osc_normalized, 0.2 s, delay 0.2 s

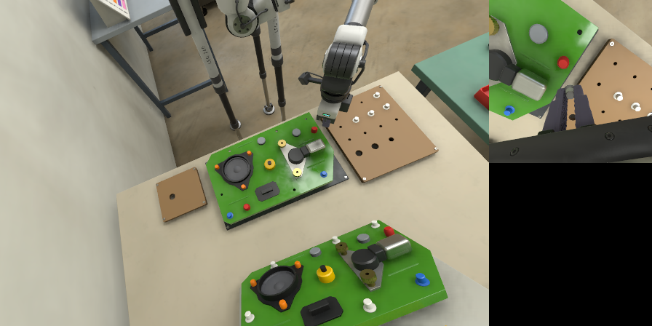R 656 86 100, 0 0 -100, -69 73 0, 11. Base. Camera 964 -179 705, -44 -2 -90, 37 91 -20

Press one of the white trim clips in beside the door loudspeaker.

[0.035, -0.289, 0.034, 0.000, 0.000, 0.000, 1.00, 0.000, 0.000, 0.000]
